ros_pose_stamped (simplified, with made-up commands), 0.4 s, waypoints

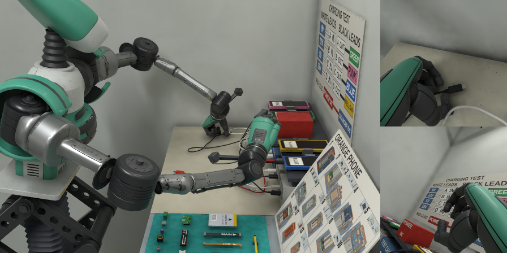R 615 95 210, 31 90 -30, 13 27 95, 7, tips 17 31 106, 18 63 107, 6 43 74, -10 40 66, -21 39 60. L 488 543 -1, 33 20 -92, 66 -74 8, 7, tips 18 -32 106, 17 -64 109, 7 -43 74, -10 -40 66, -21 -39 59. Base. Camera 503 -1185 714, -8 93 -36, 100 8 -2
right_pose: {position: {x: 0.6149, y: 0.0949, z: 0.2102}, orientation: {x: 0.147, y: 0.793, z: 0.584, w: 0.086}}
right_gripper: {position: 0.0065}
right_thumb: {thumb_x: 0.0175, thumb_y: 0.0314, thumb_z: 0.1064}
right_index: {index_x: 0.0178, index_y: 0.0627, index_z: 0.1074}
right_middle: {middle_x: 0.0063, middle_y: 0.0433, middle_z: 0.0743}
right_ring: {ring_x: -0.0096, ring_y: 0.0402, ring_z: 0.0664}
right_little: {little_x: -0.0208, little_y: 0.0391, little_z: 0.0597}
left_pose: {position: {x: 0.4878, y: 0.5429, z: -0.0013}, orientation: {x: -0.913, y: -0.357, z: -0.195, w: 0.033}}
left_gripper: {position: 0.0067}
left_thumb: {thumb_x: 0.0178, thumb_y: -0.0317, thumb_z: 0.1059}
left_index: {index_x: 0.0175, index_y: -0.0638, index_z: 0.1088}
left_middle: {middle_x: 0.0066, middle_y: -0.0431, middle_z: 0.0739}
left_ring: {ring_x: -0.0097, ring_y: -0.0400, ring_z: 0.0661}
left_little: {little_x: -0.0211, little_y: -0.0391, little_z: 0.0593}
base: {forward: 0.0000, left: 0.0000, turn_left: 0.000}

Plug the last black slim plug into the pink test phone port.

right_pose: {position: {x: 0.6150, y: 0.0948, z: 0.2101}, orientation: {x: 0.148, y: 0.793, z: 0.584, w: 0.086}}
right_index: {index_x: 0.0174, index_y: 0.0621, index_z: 0.1076}
right_middle: {middle_x: 0.0062, middle_y: 0.0434, middle_z: 0.0749}
right_ring: {ring_x: -0.0097, ring_y: 0.0395, ring_z: 0.0660}
right_little: {little_x: -0.0206, little_y: 0.0391, little_z: 0.0597}
left_pose: {position: {x: 0.4879, y: 0.5429, z: -0.0013}, orientation: {x: -0.913, y: -0.357, z: -0.195, w: 0.033}}
left_gripper: {position: 0.0000}
left_thumb: {thumb_x: 0.0178, thumb_y: -0.0357, thumb_z: 0.1059}
left_index: {index_x: 0.0185, index_y: -0.0575, index_z: 0.1074}
left_middle: {middle_x: 0.0066, middle_y: -0.0434, middle_z: 0.0734}
left_ring: {ring_x: -0.0097, ring_y: -0.0400, ring_z: 0.0656}
left_little: {little_x: -0.0208, little_y: -0.0393, little_z: 0.0593}
base: {forward: 0.0002, left: 0.0000, turn_left: 0.000}
